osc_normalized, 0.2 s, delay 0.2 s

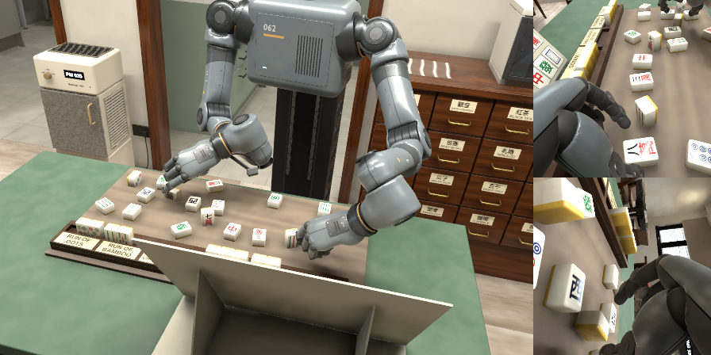R 507 -153 60, -6 -69 -72, 95 -27 18, 30, tips 17 14 123, 26 78 125, 6 44 75, -13 41 67. L 566 231 50, -43 -18 -88, -53 84 9, 27, tips 17 -17 124, 26 -76 125, 6 -44 75, -13 -40 67. Base. Camera 1302 377 675, -79 -29 -53, -37 93 5

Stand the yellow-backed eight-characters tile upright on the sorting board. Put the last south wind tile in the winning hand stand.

[0.006, 0.005, -0.076, 0.016, -0.011, -0.001, 0.71, 0.000, 0.056, 0.000, -0.005, -0.057, 0.000, 0.000, 0.000, 0.000, 0.000, 0.000, 0.000, -0.004, 0.001, -0.072, 0.000, 0.000, 0.000, 0.75, 0.000, -0.035, 0.000, -0.003, 0.041, 0.000, 0.000, 0.000, 0.000, 0.000, 0.000, 0.000, 0.000, 0.000, 0.000]
